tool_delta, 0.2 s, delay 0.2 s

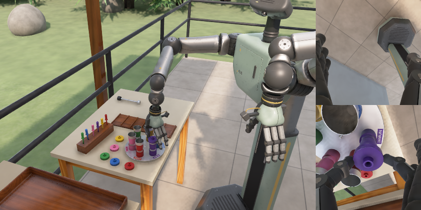R -15 856 1135, -7 100 -6, 71 1 -70, 45, tips 0 -32 145, 23 78 145, 0 31 146, -23 80 144. L 338 537 697, 0 100 0, -24 0 97, 126, tips 0 76 145, 23 -74 147, 0 -74 147, -23 -74 147. Base. Camera 974, 1 50 87, 100 -1 0

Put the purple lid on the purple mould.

R500500502500500500504t500498500i500500500m500502500r500502499 L500500500 B500500500
